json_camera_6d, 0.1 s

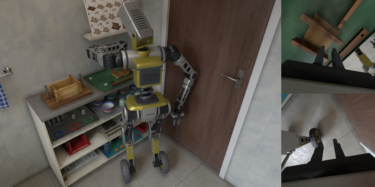R 324 272 1913, 0 84 55, 96 -15 22, 30. L -148 -235 1884, 0 84 54, 89 25 -39, 22. Base. Camera 1743, 0 -84 -55
{"right": {"position": [0.324, 0.272, 1.913], "rotation": [-0.270, -0.529, 0.805, 0.963, -0.150, 0.224], "gripper": 0.030}, "left": {"position": [-0.148, -0.235, 1.884], "rotation": [0.461, -0.482, 0.745, 0.887, 0.252, -0.386], "gripper": 0.022}, "base": [0.000, 0.000, 0.000]}

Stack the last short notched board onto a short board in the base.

{"right": {"position": [0.324, 0.272, 1.913], "rotation": [-0.270, -0.529, 0.804, 0.963, -0.150, 0.224], "gripper": 0.030}, "left": {"position": [-0.107, -0.246, 1.920], "rotation": [0.580, -0.452, 0.678, 0.815, 0.315, -0.487], "gripper": 0.022}, "base": [0.000, 0.000, 0.000]}
